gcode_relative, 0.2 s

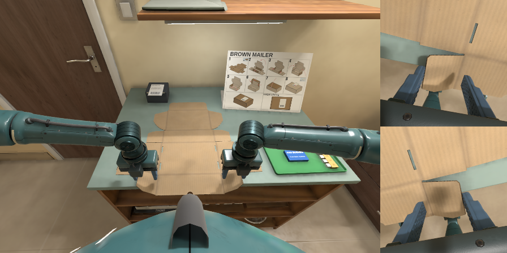R 383 -154 53, 1 1 -100, 1 -100 -1, 58. L 377 154 55, 0 -1 -100, 2 -100 1, 58. Base. Head 0 45. Camera 110 0 564, 71 0 -71, 0 -100 0

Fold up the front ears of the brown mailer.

T1 G91 G1 X-0.2 Y-7.6 Z1.5 A2.8 B-0.1 C-0.2 S54.8
T2 G91 G1 X-0.1 Y7.4 Z1.5 A-2.7 B0.1 C0.2 S55.3
